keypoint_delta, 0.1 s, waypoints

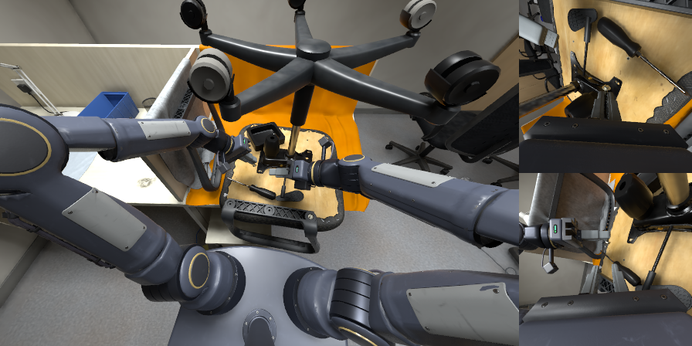R 53 442 314, -74 55 40, 66 70 26, 23. L -26 487 404, 61 77 20, -79 62 1, 4. Base. Head 9 54. Camera 649, 0 81 58, 100 0 0

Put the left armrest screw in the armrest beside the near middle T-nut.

R500500500501501500501501500 L504498487506495499497499507 B500500500 E500500
